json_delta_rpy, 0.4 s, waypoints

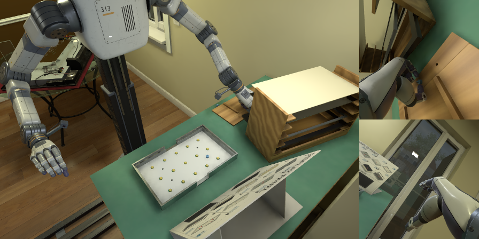R 418 -420 172, 82 7 -57, 57 5 82, 96, tips 15 -12 123, 21 106 124, 4 106 125, -13 107 122, -28 104 102. L 503 425 9, 0 43 -90, -100 1 1, 11, tips 17 -28 107, 17 -65 108, 7 -43 74, -10 -40 66, -21 -39 59. Base. Camera 993 -363 763, -60 43 -68, 62 79 -5

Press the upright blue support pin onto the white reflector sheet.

{"right": {"position": {"x": 0.2, "y": 0.0, "z": -0.1}, "thumb": {"thumb_x": -0.1, "thumb_y": 0.1, "thumb_z": 0.0}, "ring": {"ring_x": 0.0, "ring_y": -0.1, "ring_z": 0.0}, "little": {"little_x": 0.0, "little_y": -0.1, "little_z": 0.0}}, "left": {"position": {"x": -0.2, "y": -3.6, "z": -2.9}, "rotation": {"roll": -24.5, "pitch": -0.2, "yaw": 0.1}, "thumb": {"thumb_x": 0.0, "thumb_y": -0.2, "thumb_z": 0.0}, "index": {"index_x": -0.3, "index_y": -0.5, "index_z": 0.0}, "middle": {"middle_x": 0.0, "middle_y": 0.0, "middle_z": -0.5}, "ring": {"ring_x": 0.0, "ring_y": -0.1, "ring_z": 0.0}, "little": {"little_x": -0.1, "little_y": -0.4, "little_z": -0.3}}, "base": {"forward": 0.0, "left": 0.1, "turn_left": 0.0}}
